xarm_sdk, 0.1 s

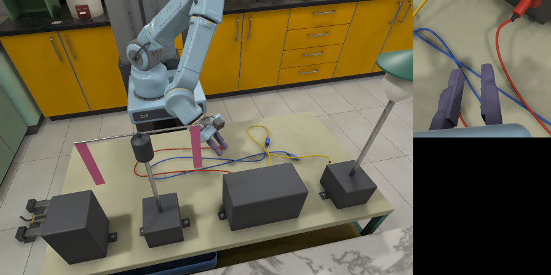R 532 185 79, 47 49 -73, 73 -68 1, 21. Base. Camera 1054 58 631, -72 12 -68, 20 98 -3
arm.set_servo_cartesian([532.2, 185.3, 79.2, 179.0, -43.1, 47.8])
arm.set_gripper_position(252)
base.move(0.0, 0.0, 0.0)

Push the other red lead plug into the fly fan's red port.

arm.set_servo_cartesian([519.0, 183.7, 76.0, 178.9, -43.1, 57.2])
